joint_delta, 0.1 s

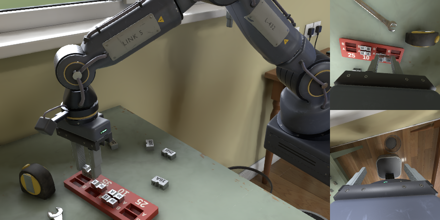R joints -41 37 -2 73 -14 84 42, 443 41 255, 0 0 -100, 0 -100 0, 110. L joints 69 30 -10 67 1 63 -143, 183 725 68, 0 0 -100, 91 41 0, 34. Torso joints 462. Camera -365 880 474, 76 -48 -45, -54 -84 -1

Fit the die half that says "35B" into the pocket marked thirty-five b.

L524512509505497481441490
